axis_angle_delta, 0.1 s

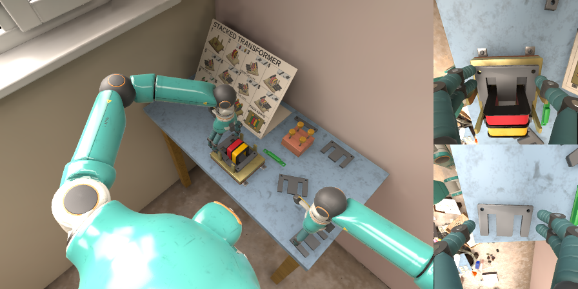R 329 -213 53, 0 0 -100, 96 -29 0, 91, tips 0 -54 146, 12 53 147, -12 53 147. L 484 164 73, -1 1 -100, 93 -38 -1, 86, tips 0 52 146, 12 -51 147, -12 -51 147. Base. Camera 11 -130 916, 44 31 -84, 51 -86 -6

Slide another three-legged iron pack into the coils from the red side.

right position: 0.0 0.0 0.0; gripper: 9.1; thumb: 0.0 0.0 0.0; index: 0.0 0.0 -0.1; middle: 0.0 0.0 0.0
left position: 0.5 1.6 0.2; rotation: -0.07 -0.45 -0.89 0.8; gripper: 7.6; thumb: 0.0 -1.0 0.0; index: 0.0 0.7 0.0; middle: 0.0 0.7 0.0
base: 0.0 0.0 0.0
